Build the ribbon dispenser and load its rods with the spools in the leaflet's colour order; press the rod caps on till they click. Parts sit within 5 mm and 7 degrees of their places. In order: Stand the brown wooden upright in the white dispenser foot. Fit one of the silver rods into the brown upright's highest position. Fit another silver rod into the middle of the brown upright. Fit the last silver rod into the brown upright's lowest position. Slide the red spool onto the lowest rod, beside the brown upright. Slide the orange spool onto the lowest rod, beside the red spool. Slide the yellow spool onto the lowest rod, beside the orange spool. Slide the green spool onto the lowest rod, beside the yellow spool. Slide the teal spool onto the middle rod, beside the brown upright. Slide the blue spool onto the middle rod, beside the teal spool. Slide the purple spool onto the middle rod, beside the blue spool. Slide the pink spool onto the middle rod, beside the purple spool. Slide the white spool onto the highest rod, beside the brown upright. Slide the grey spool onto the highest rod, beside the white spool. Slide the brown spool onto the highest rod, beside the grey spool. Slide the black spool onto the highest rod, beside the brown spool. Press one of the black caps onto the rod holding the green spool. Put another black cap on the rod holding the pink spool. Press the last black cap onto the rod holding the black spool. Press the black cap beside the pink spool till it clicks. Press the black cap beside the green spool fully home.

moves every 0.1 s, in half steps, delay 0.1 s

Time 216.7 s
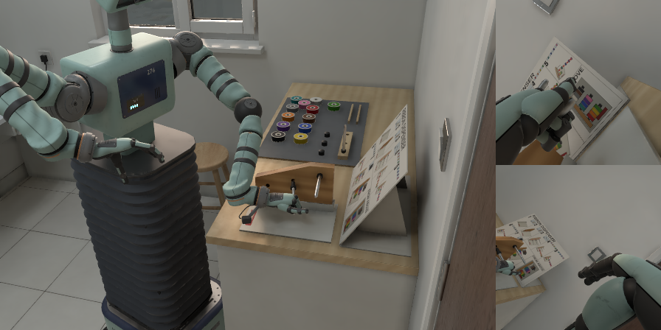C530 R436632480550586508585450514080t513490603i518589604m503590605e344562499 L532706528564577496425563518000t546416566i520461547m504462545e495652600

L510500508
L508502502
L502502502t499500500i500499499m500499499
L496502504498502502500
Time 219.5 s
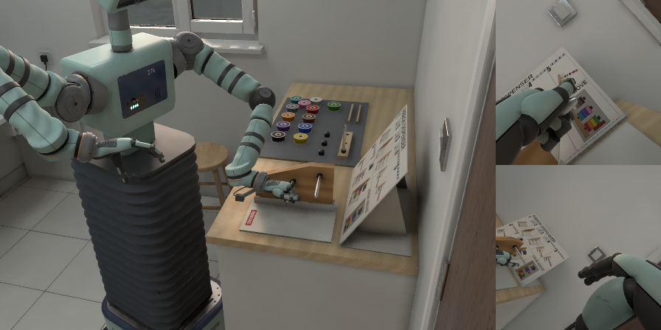C530 R436632480550586508585450514080t513490603i518589604m503590605e345562499 L527701532554577466425562522000t545416565i519461547m504462545e506650616

hold
hold
Lt501501500i500500501m500500502
Lt503501500i499499518m500500520
Lt505502501i499483536m500485540
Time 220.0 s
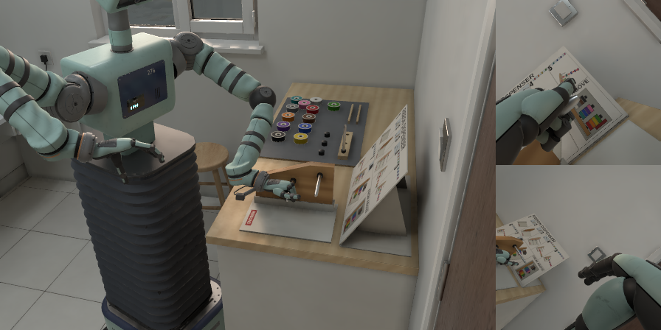C530 R436632480550586508585450514080t513490603i518589604m503590605e345562499 L528701532554577467425562522000t545416565i519461547m504463545e506650616

Lt508503502i500475536m500466544
Lt506503501i501474523
Lt504502501
Li501491502m500491502
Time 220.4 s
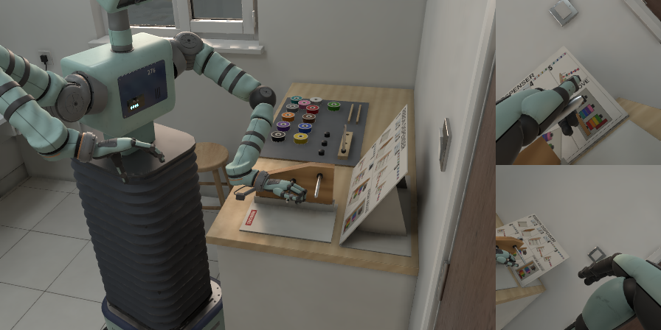C530 R436632480549587508585450514080t513490603i518589604m503590605e345562499 L528701532554577467425562522000t553419567i519442586m504438591e506650616

Li500495501
hold
hold
L494484508
